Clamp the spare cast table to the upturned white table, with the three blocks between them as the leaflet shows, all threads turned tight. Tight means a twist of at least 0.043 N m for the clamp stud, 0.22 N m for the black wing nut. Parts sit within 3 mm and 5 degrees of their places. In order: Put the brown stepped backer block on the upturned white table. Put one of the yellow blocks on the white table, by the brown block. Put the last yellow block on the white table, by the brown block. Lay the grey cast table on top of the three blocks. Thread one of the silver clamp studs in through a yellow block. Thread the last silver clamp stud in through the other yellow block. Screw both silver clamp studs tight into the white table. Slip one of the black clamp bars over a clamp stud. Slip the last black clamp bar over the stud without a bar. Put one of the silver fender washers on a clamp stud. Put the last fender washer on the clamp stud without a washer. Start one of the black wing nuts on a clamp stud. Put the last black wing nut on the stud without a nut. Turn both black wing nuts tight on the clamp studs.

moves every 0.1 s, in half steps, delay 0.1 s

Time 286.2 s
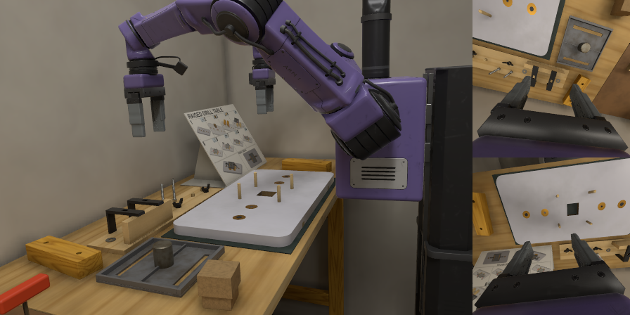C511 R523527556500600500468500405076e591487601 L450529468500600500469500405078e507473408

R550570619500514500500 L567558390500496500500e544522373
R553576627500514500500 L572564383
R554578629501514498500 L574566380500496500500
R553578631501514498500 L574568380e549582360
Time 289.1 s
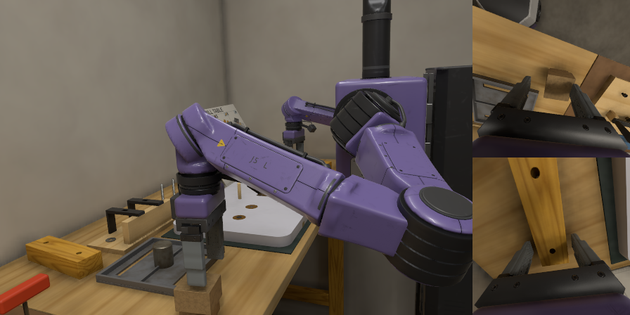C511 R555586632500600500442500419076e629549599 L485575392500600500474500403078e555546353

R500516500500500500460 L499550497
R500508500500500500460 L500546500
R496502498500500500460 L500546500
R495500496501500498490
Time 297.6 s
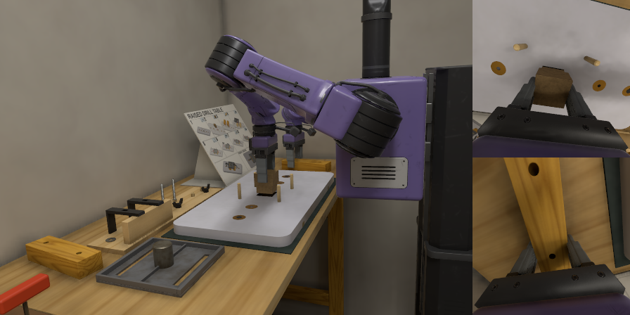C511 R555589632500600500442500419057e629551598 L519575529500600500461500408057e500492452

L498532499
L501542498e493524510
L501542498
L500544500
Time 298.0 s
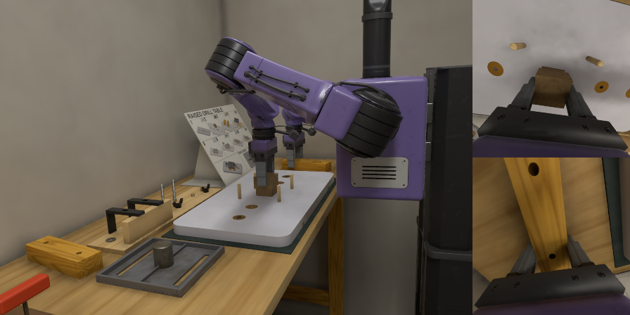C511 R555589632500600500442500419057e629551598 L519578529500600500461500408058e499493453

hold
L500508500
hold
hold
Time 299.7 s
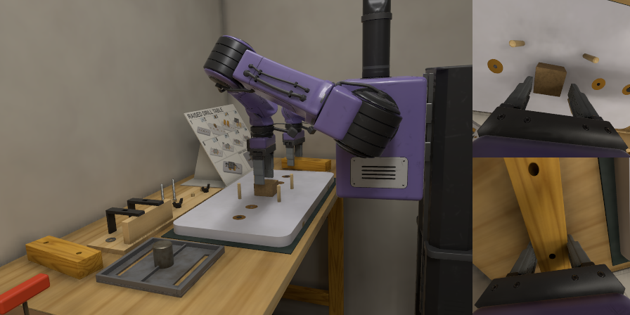C511 R554586632500600500442500419057e629549598 L517573527500600500461500408071e499492450

R444450385498492499500 L399450407500506500500e473492389
R437454371498490499500 L390472398e475504386
R436460364498490499500 L387490395498506499505e476516388
R435462361498488499500 L385502394e481524391
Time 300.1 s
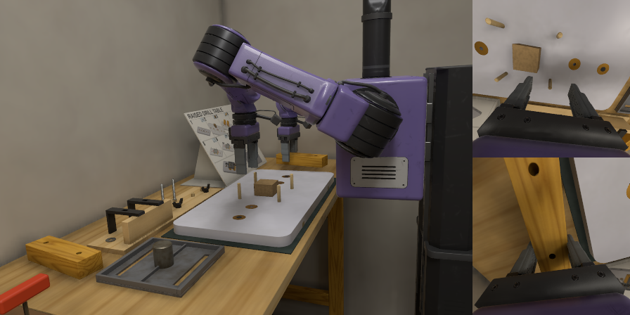C511 R547579617500600501445500417057e627543602 L503563515500600501458500409071e495489434

R436462360498488499500 L385506394498506499500e485528397
R436464360498488499500 L385508394e490530399
R434464359498490499500 L385510394500506500500e496530406
R436464360498490499500 L387510395500506500500e500534412
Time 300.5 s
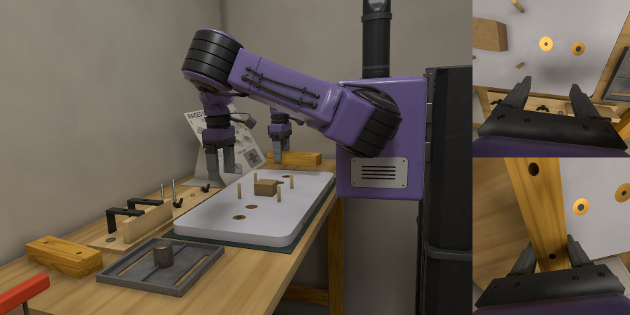C511 R537573597500600500450500414057e619531608 L486564500500600500456500410076e492493417

R434464359498490499500 L387510395e503534420
R435464361497490501500 L385508394499506502500e504536427
R433466361497490501500 L386508392e505536434
R433470361497488501500 L385508394499506502500
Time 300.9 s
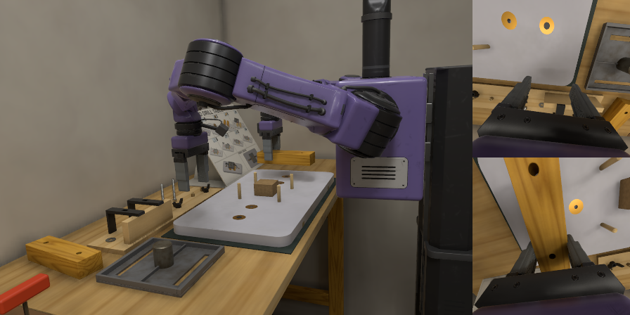C511 R527568576501600500454501411057e603511610 L468565484501600500453501412076e492498405

R437478367497490501500 L388508393
R442488380497490501500e384426450 L387508395498506499500
R456502408e411456460 L387508395
R473514442e441482476 L387508395500506500500
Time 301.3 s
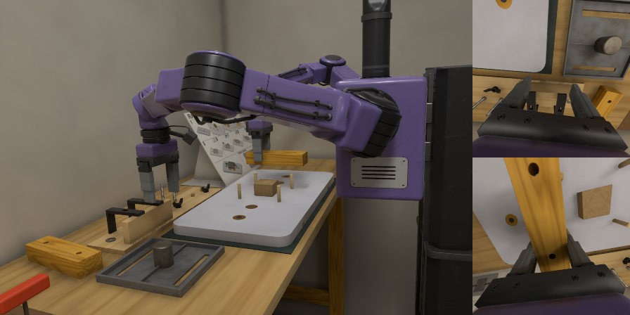C511 R517564557501600500459500409057e584495604 L451566469500600500451500413076e493503396

R486520472e467498490 L387510395499506502500
R496516489500498500500 L386510397
R499508497 L388516397499506502500e490532507
L388524397e485536519
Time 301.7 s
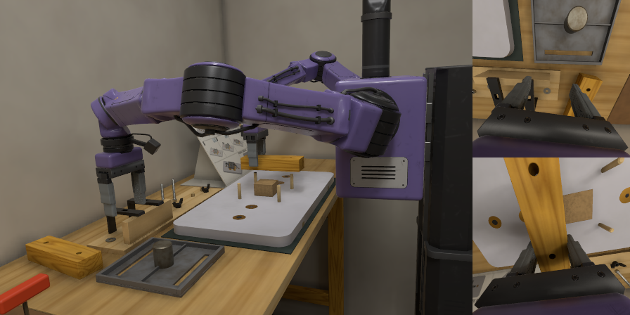C511 R514567549500600500460500408057e577493602 L434568453501600500448501414076e493507394

L399536407499504502500e481538527
L418548424499504502500e480538530
L442552448e484534526
L467548472e490528517
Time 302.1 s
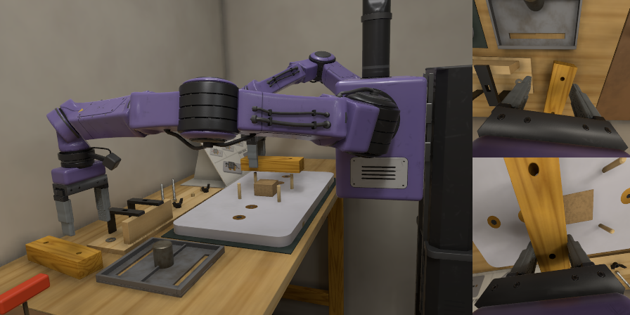C511 R513567549500600500461500408057e576493601 L418572438501600500446501416076e490512397

L485536489
L495522496
R500498500
hold
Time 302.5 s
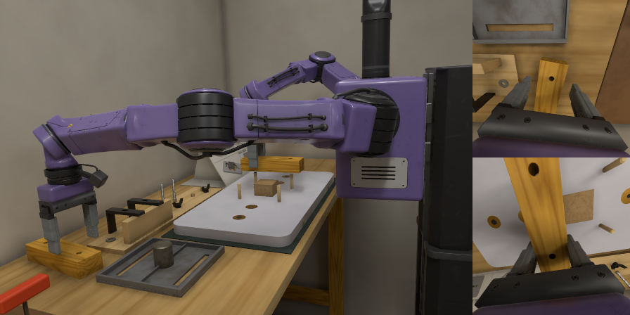C511 R513567549500600500461500408057e576493601 L414579435500600500446500416076e489516399

hold
hold
R503500499 L499512502
R505504498 L498524504
R505510498 L498540504
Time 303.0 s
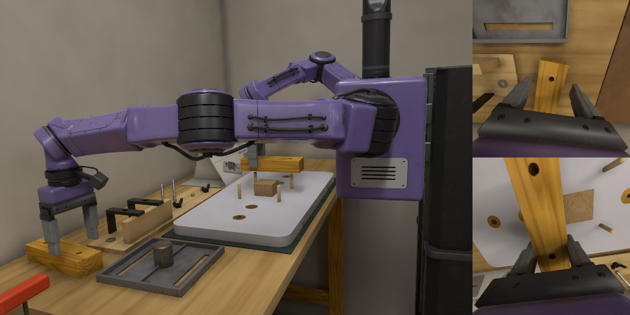C511 R513567549500600500461500408057e576493601 L414579435500600500446500416076e489516399

R505518498 L498548504
R503532499 L499546502
R503546499 L500538500
R501560498 L501526498
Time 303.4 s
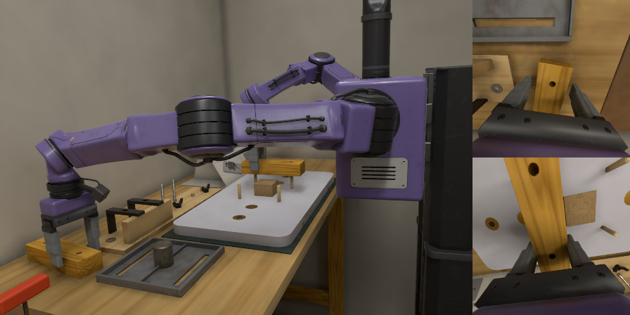C511 R514571549500600500461500408057e576493602 L413586435500600500446500416076e489518401

R501566498 L501516498500500500460
R500556500e482526505 L500508500500500500460
R502542501e489522506 L500502500500500500460
L500502500500500500490
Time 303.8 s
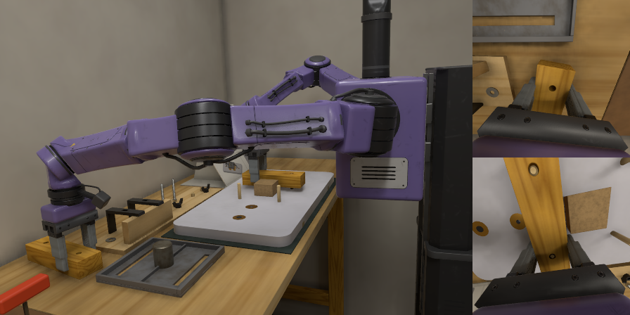C511 R514580549500600500461500408057e573496602 L413589435500600500446500416056e488519401

L500502500500500500490
L500502500500500500490
R501500498
hold
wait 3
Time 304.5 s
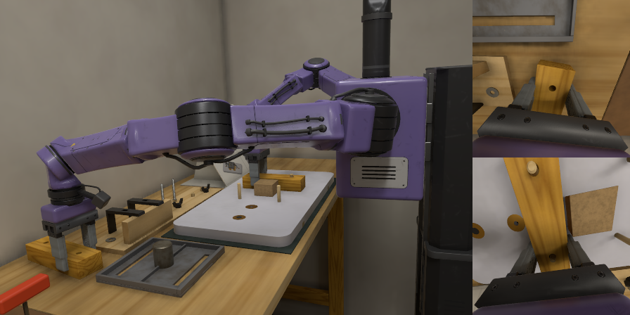C511 R514582549500600500461500408057e572498602 L413589435500600500446500416057e488519401

R501502498498500499514
hold
R500500500
hold
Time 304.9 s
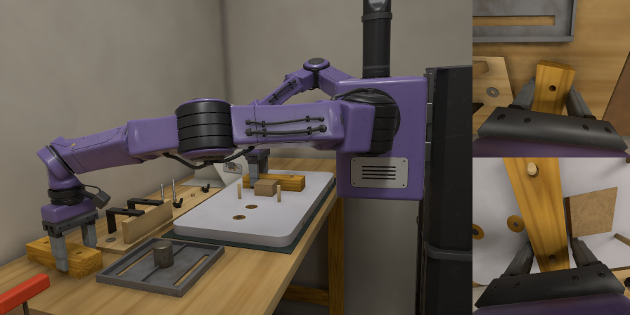C511 R514582549500600500461500408071e572498602 L413589435500600500445500416057e488519401

R499494502
R500488500
R500470504 L500496500
R501448507 L500488500
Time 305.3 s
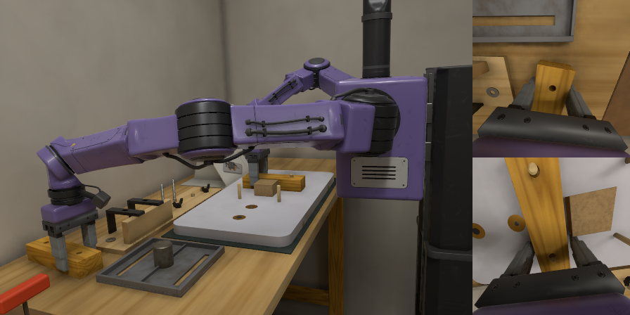C511 R514581549500600499461499408071e572498602 L413589435500600500445500416057e488519401

R506422525 L502470501
R514400548e568486515 L505444504e504482491
R523388572e589498522 L522420514
R529386592e599512524 L543400530500498500500
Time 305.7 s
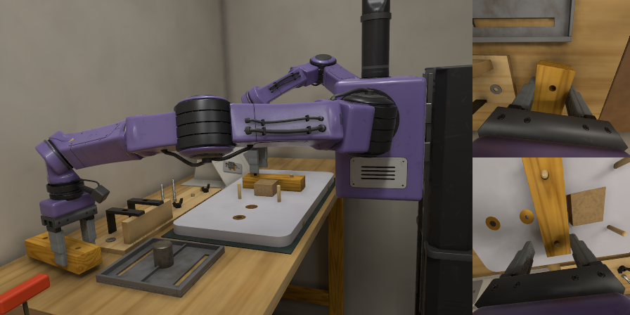C511 R515570553500600499461499408071e578495603 L413585435500600500445500416057e489518401

R532392604e598522522 L570398549
R533402611e592530519 L594412564500496500500
R532416604e574532516 L612434574500496500500
R526436584 L623456582500494500500
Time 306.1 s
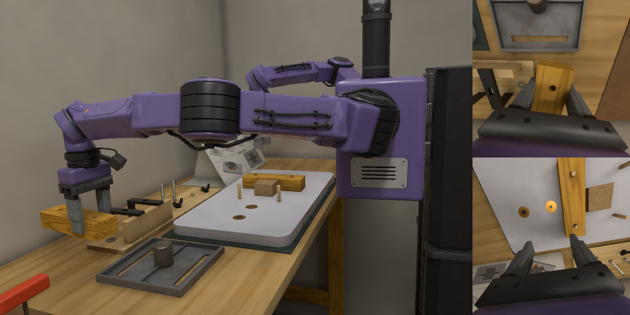C511 R520554568500600499461499408071e593498607 L423571442500600500447500415057e491512395

R520458559 L628472586500494500500
L632484587501494498500
L632490587501494498500e512474492
L632492587501494498500e507474503
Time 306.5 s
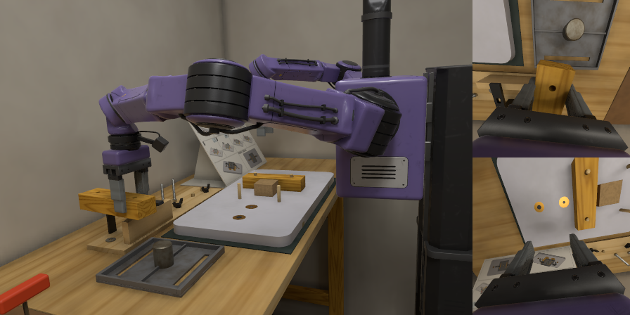C511 R523547577500600499461499408071e600501608 L442566455500600499449499414057e495505390

R501498503 L634492588501494498500e503474512
L633490590e499472522
L633492590503494499500e496468533
L633492590502494501500e495466541
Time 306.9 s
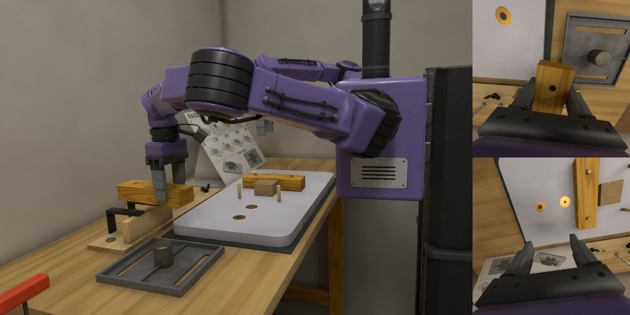C511 R523547578500600499461499408071e600502608 L462565468500600499452499412057e496501391

L634492588500494500500e492464551
L634492588500494500500
L632492587501494498500
L632492587e495458579
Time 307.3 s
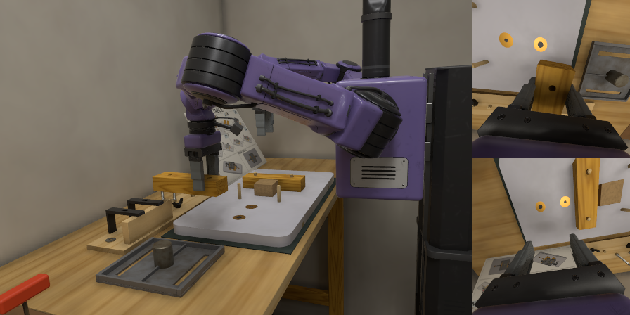C511 R523547578500600499461500408071e600502608 L481564481500600499455499411057e495496398

L632492587503494499500e500458588
L632492587502494501500e502460597
L632494587502494501500e508460604
L634496588500494500500e513464613
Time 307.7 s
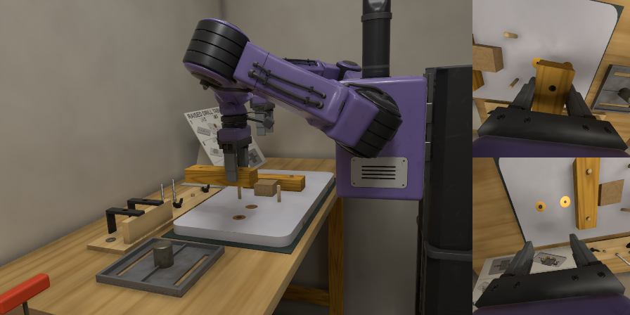C511 R523547578500600499461500408071e600501608 L501563494500600500458500409057e494490411

L623504583
L610512573501496498500
L582520556503496499500
L551526534
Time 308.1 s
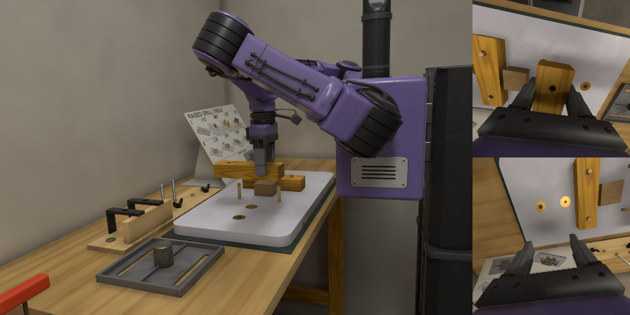C511 R523547578500600499461500408071e600501608 L519564506500600499460499408057e497484428

L523524517
L508518506
hold
hold
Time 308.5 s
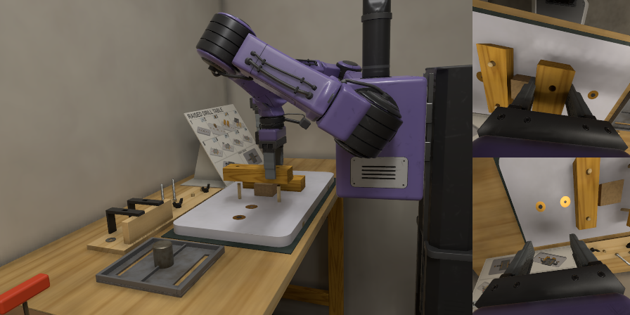C511 R523547578500600499461500408071e600502608 L524567509500600500461500408057e498484434

hold
hold
L501504498
L502508496
L502516496e494512504
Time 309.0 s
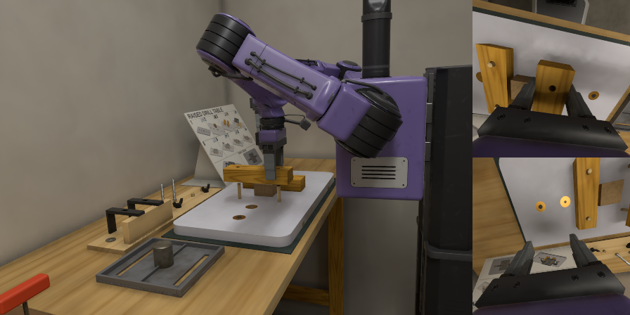C511 R523547578500600499461499408071e600502608 L524568509500600500461500408057e498484434

L501522498
L500534500
L500548500
L500560500
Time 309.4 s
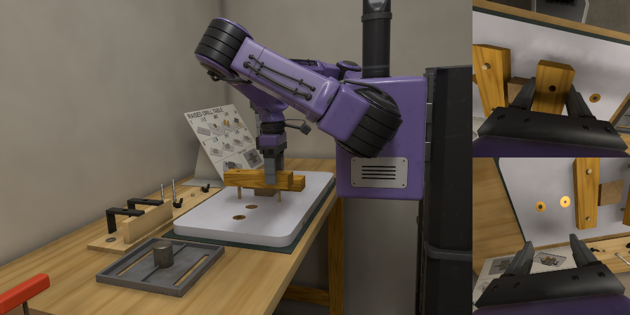C511 R523547578500600499461499408071e600502608 L524571509500600500461500408057e497486435

L500562500e488530521
L500552500
L500536500
L500520500
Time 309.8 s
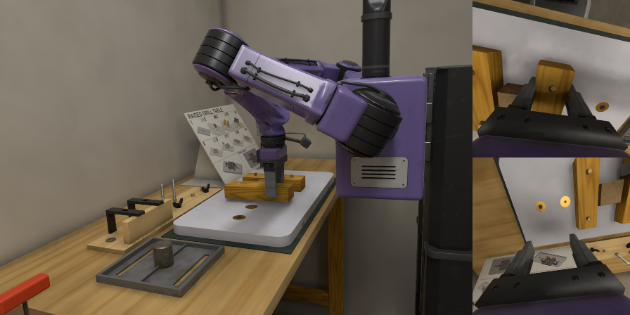C511 R523547578500600499461499408071e600501608 L524580509500600500461500408057e495490438

hold
hold
hold
hold
L503504499500500500514
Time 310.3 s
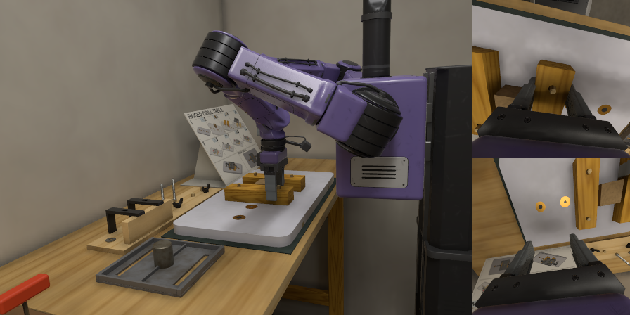C511 R523547578500600499461499408071e600501608 L524582509500600500461500408057e495491439

hold
L500502500
hold
L500494500
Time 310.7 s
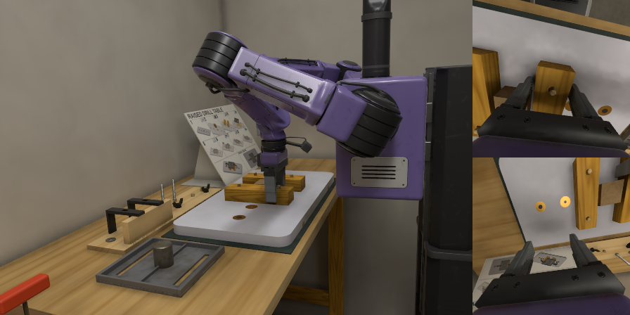C511 R523547578500600499461499408071e600502608 L524582509500600500461500408071e495491439

L500486500
L499470497
L494448493e506480476
L484424482e508470453
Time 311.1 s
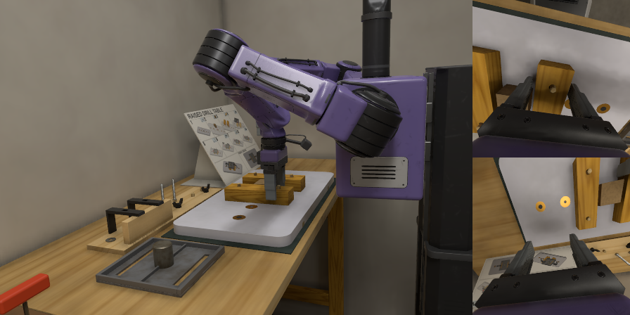C511 R523547578500600499461499408071e600501608 L524580509500600500461500408071e495490438

L467400466e509464427
L450388449e512462405
L437386435e514468390
L429392424e517476385
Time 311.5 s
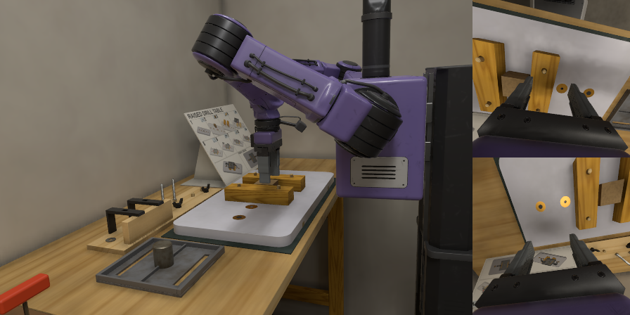C511 R523547578500600499461499408071e600502608 L519566504500600500461500408071e496485429

L424400420e518486386
L428414426e518492401
L442434439
L460456458
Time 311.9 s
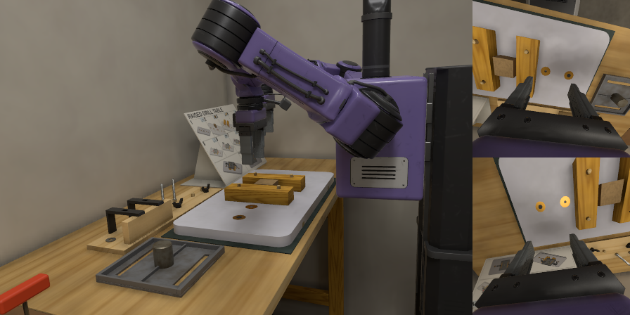C511 R523547578500600499461499408071e600502608 L508551493500600501461501408071e499482412

L476476476
hold
hold
hold
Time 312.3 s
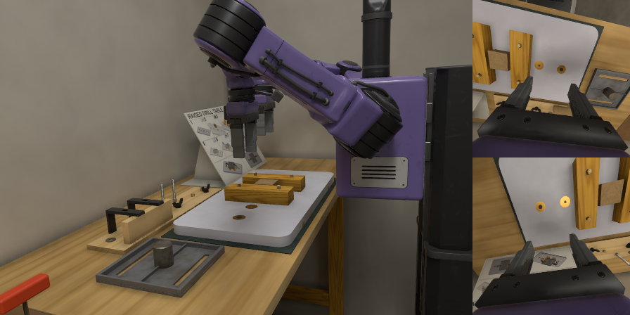C511 R523547578500600499461499408071e600502608 L504547489500600500461500408071e500482406

hold
B500500501
B501500507
B502500520
R498500499 B503500536
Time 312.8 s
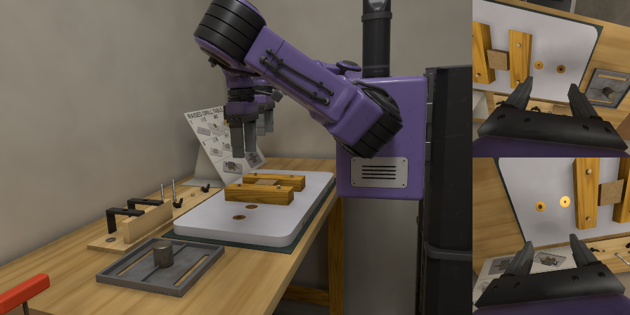C511 R522547577500600499461499408071e600502608 L504547489500600500461500408071e500482405

L499502497 B505500550
R495500496 L498502495 B506500562
B507500571
R497500497500498500500 L499500497 B507501577
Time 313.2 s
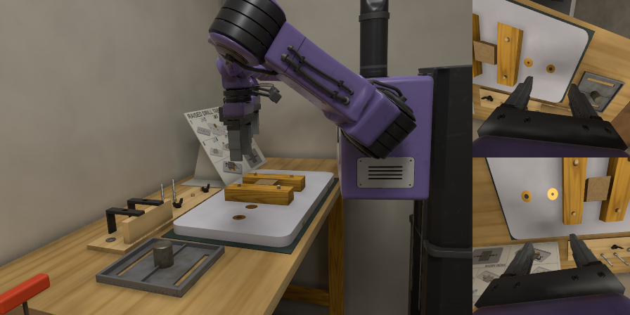C511 R511547570500600499471499404071e581501608 L502547480500600500471500404071e508482394

B508501579
B508501579
B508501575
B507500570
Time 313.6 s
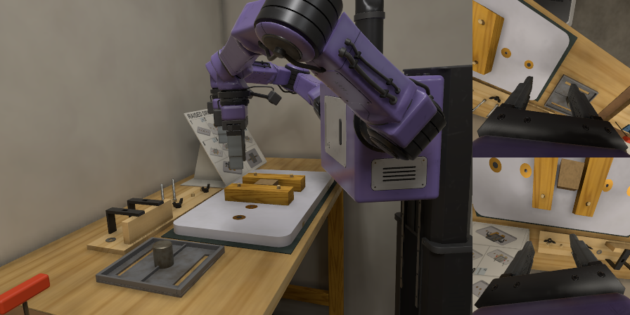C511 R487547547500600499496499400071e549501603 L500547458500600500495500400071e525482378

B506500560
B505500549
R503500503 B504500535
B502500521
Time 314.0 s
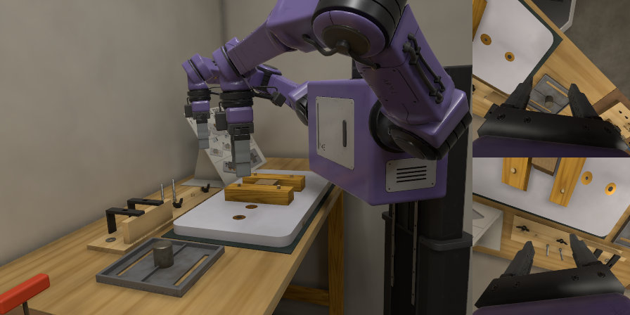C511 R473547528501600500513500401071e525501593 L502547442500600500512500401071e540482368

L501500503
R502500505 L500500504
hold
hold
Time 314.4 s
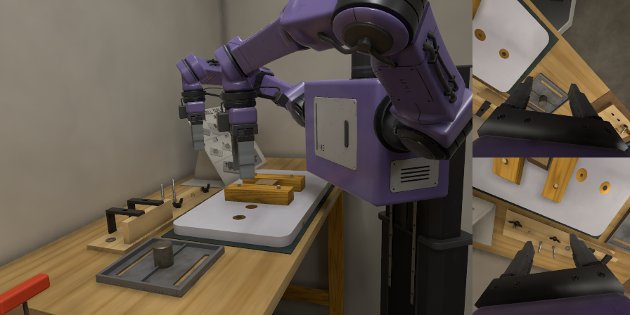C511 R471547524500600500517499401071e520501591 L502547439500600500516500401071e544482366

hold
hold
hold
hold
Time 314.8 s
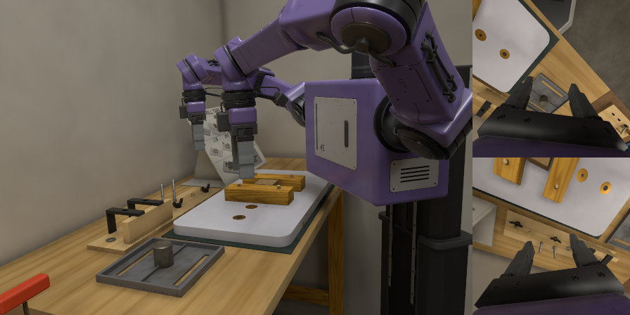C511 R471547524500600499517499401071e520502591 L502547439500600500516500401071e544482367

R493506477500492500460 L495506496500516500460
R482512452500484500460 L486516492500536500460
R466522415500470500461 L475530482500566500465e477546483
R455528386500460500500 L467540476500588500500e470564478
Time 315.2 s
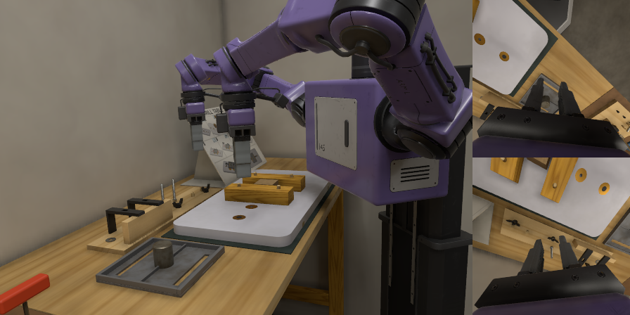C511 R470548521501600499521499402031e519500590 L501548439500600500506500400029e543483366

R449534365499452502500 L462548472500604500500e468576475
R446538355499450502500 L458550470500612500500e469580475
R446540351497448501500 L458552470500616500500e473582477
R446540351497448501500 L458554472500618500500e475582482
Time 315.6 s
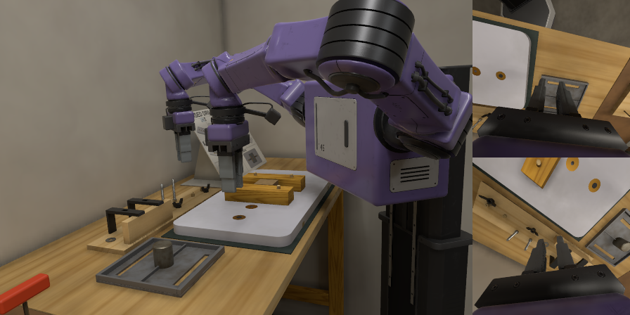C511 R463552505501600501540500408024e506492576 L497554435500600500462500407024e539493363

R444540350497448501500 L459556473500618500500e481578483
R444538350497448501500 L458558472500618500500e482580487
R446538351497448501500 L458560470500616500500e485580489
R446540351497448501500 L458562470502616501500e490582489
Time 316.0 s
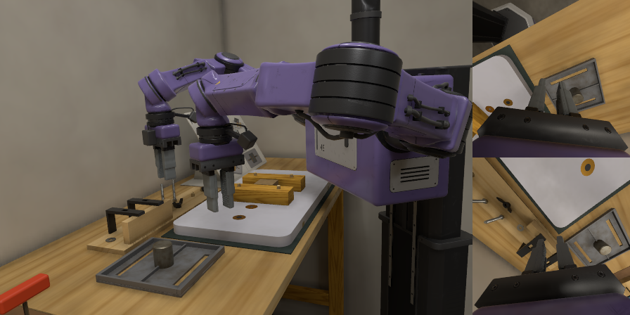C511 R454558483501600501563500422024e493492556 L490562431501600500416500446024e535505360

R447544354497448501500 L460566471501616503500e493580492
R447550354497450503500 L460570471501614503500e493582497
R448562361497452503500 L467574476499598502500
R452574371497454503500 L473572481499578502500
